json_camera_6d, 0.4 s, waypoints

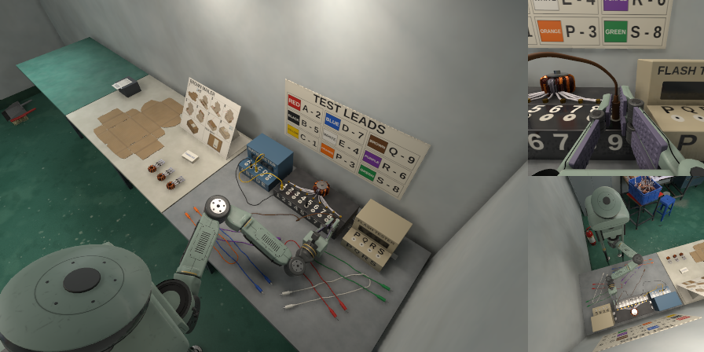R 283 196 1171, 68 -59 43, 73 50 -47, 10. Base. Camera 1122, -4 -64 -77
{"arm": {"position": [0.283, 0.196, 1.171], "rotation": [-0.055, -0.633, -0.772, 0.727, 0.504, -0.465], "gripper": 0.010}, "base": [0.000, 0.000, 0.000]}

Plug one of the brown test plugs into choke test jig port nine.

{"arm": {"position": [0.283, 0.200, 1.176], "rotation": [-0.039, -0.644, -0.764, 0.727, 0.506, -0.463], "gripper": 0.021}, "base": [0.000, 0.000, 0.000]}
